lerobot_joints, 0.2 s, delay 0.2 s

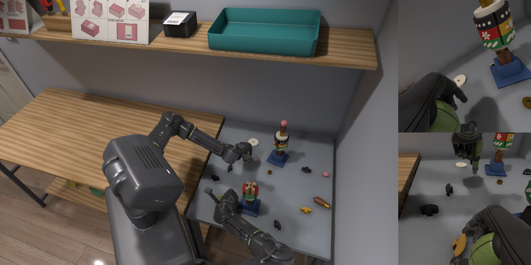R joints 63 -7 -119 86 8 -45 131, 321 243 784, -18 51 -84, 94 33 0, 28, tips 15 15 125, 15 74 126, 7 44 72, -10 40 64, -22 39 58. L joints 59 58 -91 99 16 -67 116, 531 362 831, 25 0 -97, -70 -70 -17, 21, tips 15 -21 124, 15 -72 125, 7 -43 74, -10 -40 66, -21 -39 60. Torso joints 463. Base. Camera 98 -343 1889, 19 67 -72, 92 -37 -11
{"right_j1.pos": 62.9, "right_j2.pos": -7.0, "right_j3.pos": -118.8, "right_j4.pos": 85.7, "right_j5.pos": 8.0, "right_j6.pos": -45.1, "right_j7.pos": 130.8, "right_grip.pos": 29, "right_thumb_x.pos": 14.6, "right_thumb_y.pos": 15.4, "right_thumb_z.pos": 124.9, "right_index_x.pos": 14.9, "right_index_y.pos": 73.7, "right_index_z.pos": 125.8, "right_middle_x.pos": 6.5, "right_middle_y.pos": 43.6, "right_middle_z.pos": 72.2, "right_ring_x.pos": -9.9, "right_ring_y.pos": 40.0, "right_ring_z.pos": 64.3, "right_little_x.pos": -21.7, "right_little_y.pos": 39.1, "right_little_z.pos": 58.2, "left_j1.pos": 59.3, "left_j2.pos": 57.6, "left_j3.pos": -91.1, "left_j4.pos": 98.9, "left_j5.pos": 15.5, "left_j6.pos": -67.4, "left_j7.pos": 115.6, "left_grip.pos": 22, "left_thumb_x.pos": 15.2, "left_thumb_y.pos": -21.4, "left_thumb_z.pos": 124.2, "left_index_x.pos": 15.2, "left_index_y.pos": -72.0, "left_index_z.pos": 125.2, "left_middle_x.pos": 6.6, "left_middle_y.pos": -43.2, "left_middle_z.pos": 74.1, "left_ring_x.pos": -9.8, "left_ring_y.pos": -40.4, "left_ring_z.pos": 65.8, "left_little_x.pos": -21.4, "left_little_y.pos": -38.9, "left_little_z.pos": 59.7, "t1.pos": 463.0, "forward.pos": 0.0, "left.pos": 0.0, "turn_left.pos": 0.0}

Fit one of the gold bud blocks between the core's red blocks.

{"right_j1.pos": 62.6, "right_j2.pos": -5.9, "right_j3.pos": -117.4, "right_j4.pos": 87.8, "right_j5.pos": 8.4, "right_j6.pos": -46.6, "right_j7.pos": 129.1, "right_grip.pos": 27, "right_thumb_x.pos": 14.6, "right_thumb_y.pos": 16.4, "right_thumb_z.pos": 123.9, "right_index_x.pos": 14.9, "right_index_y.pos": 72.3, "right_index_z.pos": 125.6, "right_middle_x.pos": 6.5, "right_middle_y.pos": 43.6, "right_middle_z.pos": 72.1, "right_ring_x.pos": -9.9, "right_ring_y.pos": 40.0, "right_ring_z.pos": 64.1, "right_little_x.pos": -21.4, "right_little_y.pos": 39.1, "right_little_z.pos": 58.5, "left_j1.pos": 59.2, "left_j2.pos": 57.5, "left_j3.pos": -91.1, "left_j4.pos": 98.8, "left_j5.pos": 15.5, "left_j6.pos": -67.4, "left_j7.pos": 115.6, "left_grip.pos": 23, "left_thumb_x.pos": 15.3, "left_thumb_y.pos": -21.3, "left_thumb_z.pos": 124.2, "left_index_x.pos": 15.3, "left_index_y.pos": -71.6, "left_index_z.pos": 125.2, "left_middle_x.pos": 6.6, "left_middle_y.pos": -43.2, "left_middle_z.pos": 74.3, "left_ring_x.pos": -9.8, "left_ring_y.pos": -40.4, "left_ring_z.pos": 65.9, "left_little_x.pos": -21.3, "left_little_y.pos": -39.0, "left_little_z.pos": 60.1, "t1.pos": 463.6, "forward.pos": 0.0, "left.pos": 0.0, "turn_left.pos": 0.0}
